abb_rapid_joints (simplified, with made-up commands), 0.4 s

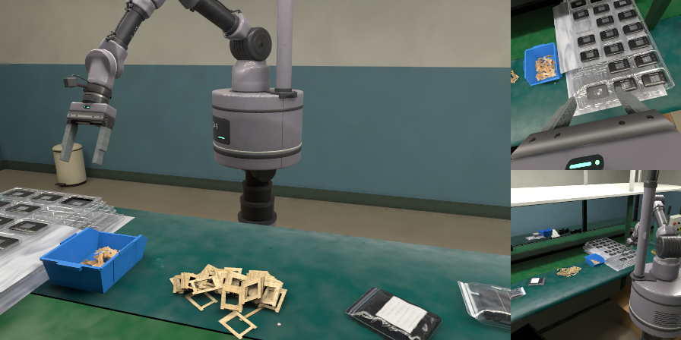R joints -12 55 89 52 21 -90, 633 193 162, 36 34 -87, 69 -72 1, 88. Torso joints 201. Camera 682 1171 407, -48 -83 -30, -87 50 0
MoveAbsJ [-11.6,54.6,89.1,51.7,21.2,-89.9], v10, fine, tool0;
g_MoveTo 88.1;
Set_torso [200.5];

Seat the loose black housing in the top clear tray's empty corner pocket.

Stop;
